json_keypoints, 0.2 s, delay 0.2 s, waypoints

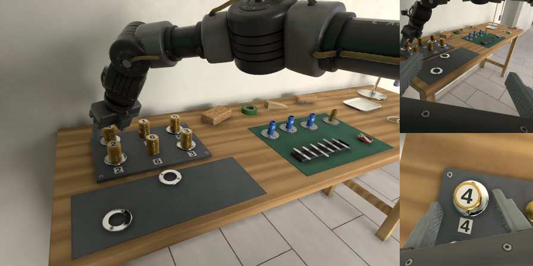R 775 -482 50, 49 -20 -85, -38 -93 0, 67. L 547 79 241, -17 -98 -7, -98 18 -11, 110. Camera 369 -23 394, 26 -82 -51, -94 -34 6
{"right": {"points": [716.9, -457.5, 151.9, 791.6, -441.5, 49.8, 758.7, -521.8, 49.9]}, "left": {"points": [567.6, 197.2, 249.7, 483.7, 90.7, 233.9, 610.8, 67.8, 248.8]}}

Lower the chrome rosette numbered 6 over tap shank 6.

{"right": {"points": [657.8, -404.1, 193.3, 730.9, -380.2, 91.4, 706.9, -463.6, 91.6]}, "left": {"points": [566.6, 197.3, 250.2, 482.8, 90.8, 234.4, 609.8, 67.9, 249.3]}}
